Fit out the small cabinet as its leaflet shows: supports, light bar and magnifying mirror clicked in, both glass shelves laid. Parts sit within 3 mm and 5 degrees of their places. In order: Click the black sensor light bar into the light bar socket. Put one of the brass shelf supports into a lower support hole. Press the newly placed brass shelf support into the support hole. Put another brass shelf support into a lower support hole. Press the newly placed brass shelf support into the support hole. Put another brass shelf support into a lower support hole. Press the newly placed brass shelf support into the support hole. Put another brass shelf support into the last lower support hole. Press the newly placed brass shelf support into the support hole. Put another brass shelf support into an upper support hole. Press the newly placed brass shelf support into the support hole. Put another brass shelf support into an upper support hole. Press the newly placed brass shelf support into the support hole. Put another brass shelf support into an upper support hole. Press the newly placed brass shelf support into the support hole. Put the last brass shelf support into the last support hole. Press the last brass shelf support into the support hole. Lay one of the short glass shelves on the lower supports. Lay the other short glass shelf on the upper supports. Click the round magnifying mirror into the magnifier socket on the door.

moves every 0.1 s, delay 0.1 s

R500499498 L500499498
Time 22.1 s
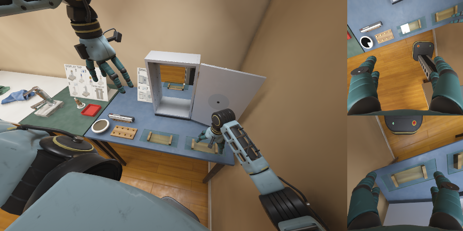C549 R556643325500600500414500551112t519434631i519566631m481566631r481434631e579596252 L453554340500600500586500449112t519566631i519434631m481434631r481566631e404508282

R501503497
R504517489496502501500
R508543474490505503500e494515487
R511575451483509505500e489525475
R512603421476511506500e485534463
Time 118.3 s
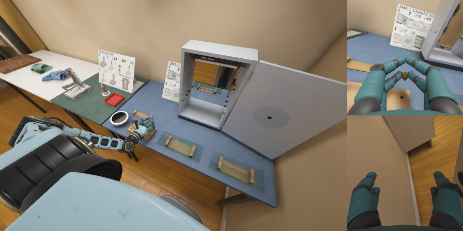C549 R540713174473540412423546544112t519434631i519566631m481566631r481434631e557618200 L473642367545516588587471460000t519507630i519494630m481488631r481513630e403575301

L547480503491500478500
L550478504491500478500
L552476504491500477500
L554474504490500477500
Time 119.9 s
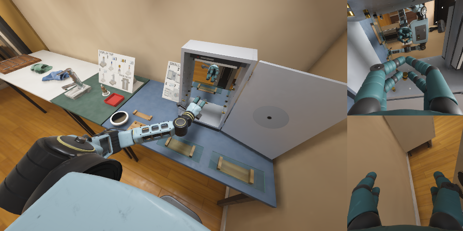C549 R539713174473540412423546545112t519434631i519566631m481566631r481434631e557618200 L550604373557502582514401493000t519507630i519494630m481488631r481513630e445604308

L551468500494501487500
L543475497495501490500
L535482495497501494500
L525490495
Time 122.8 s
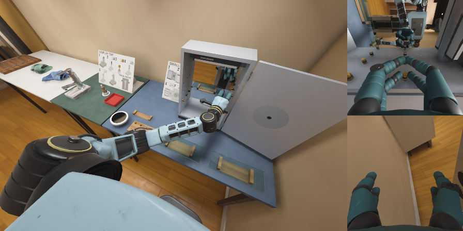C549 R539713174473540412423546545112t519434631i519566631m481566631r481434631e556618200 L575594369558500581500400500000t519508630i519494630m481488631r481513630e468604307

L500499498t500511501i500488501m500494501r500506501
L493499502i500489501m500493501r500507501
L486498505m500495500
L485492506r500502500
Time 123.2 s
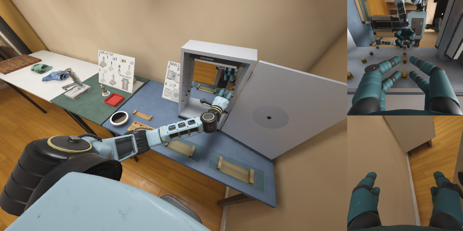C549 R539714174473540412423546545112t519434631i519566631m481566631r481434631e556618201 L573593370559500581500400500019t519518631i519483631m481482631r481518631e467604308

L489486504t500501500m500499500
L498486500
L505489497
L510494494
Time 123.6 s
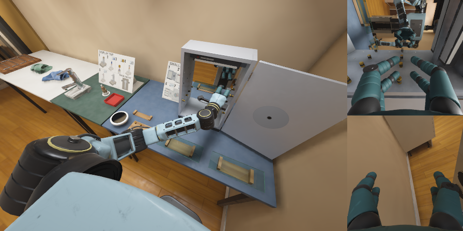C549 R539713174473540412423546545112t519434631i519566631m481566631r481434631e557618200 L572590370559500581500400500021t519519631i519481631m481480631r481519631e466603309

L512497493
L513499492
L516499490
L516499490m500501500
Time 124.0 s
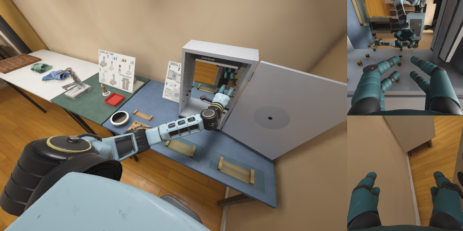C549 R540713174474540412423547544112t519434631i519566631m481566631r481434631e558618200 L575589369558500582500400500021t519519631i519481631m481481631r481519631e471603307

hold
hold
L513498491
hold
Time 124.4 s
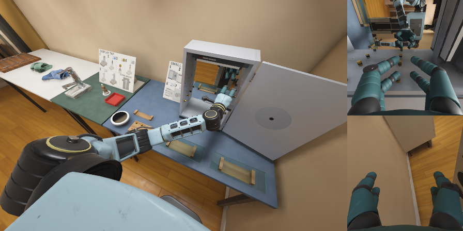C549 R541713173474540412423547544112t519434631i519566631m481566631r481434631e559618199 L576589369557500582502400499021t519519631i519481631m481482631r481519631e473603307

Lm500499501
L503499495500502499500e492499504
L483501503501502500500e474500507
L467506509503501504500m500499501e460500508
L455512512506499509500m500498500e453500506
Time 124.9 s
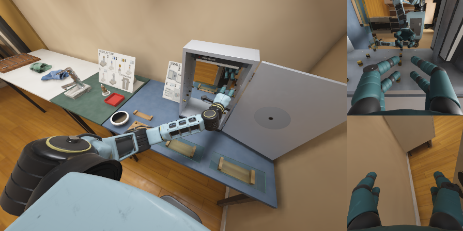C549 R540713174473540412423546545112t519434631i519566631m481566631r481434631e557618200 L572590370559500581502400498021t519519631i519481631m481482631r481519631e465603309

L449518511509497514500m500499500e454498504
L450522509511497517500
L452524506512497519500
L454525505512497520500
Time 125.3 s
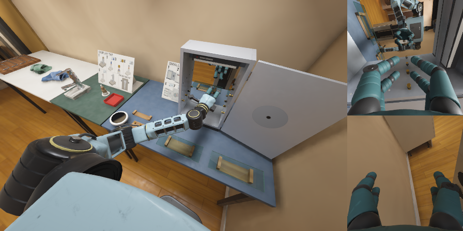C549 R540713174473540412423546544112t519434631i519566631m481566631r481434631e557618200 L556596374556501583519402488021t519519631i519481631m481480631r481519631e449602311

L453525503512497521500
L450525502511497521500
L447526502511498521500
L445526502511498521500e456481497
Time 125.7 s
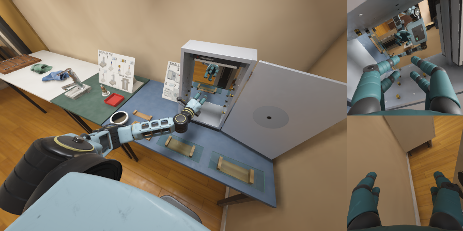C549 R539713174473540412423546545112t519434631i519566631m481566631r481434631e556618201 L539605376553502584542412476021t519519631i519481631m481480631r481519631e434598310

L444526501511498521500
L442526500510498521500
L441525499510499522500
L439525498509499522500
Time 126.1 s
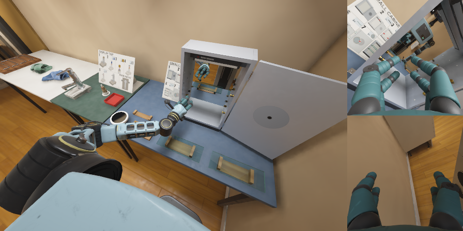C549 R539713174473540412423546544112t519434631i519566631m481566631r481434631e557618200 L520613377551504586562429467021t519519631i519481631m481480631r481519631e419590308

L438525498509499522500
L437526498509499522500
L437526497508499521500
L437527496508499521500
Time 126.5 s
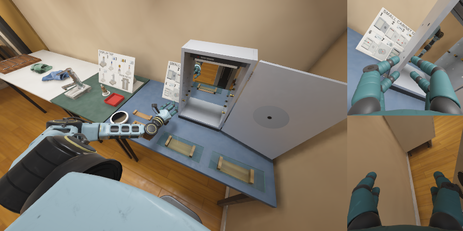C549 R540713174473540412423546545112t519434631i519566631m481566631r481434631e557618200 L499622377549508587577451460021t519519631i519481631m481480631r481519631e408580306

L437527496508499521500
L438527495507499521500
L438528494507499520500
L439529493506499519500
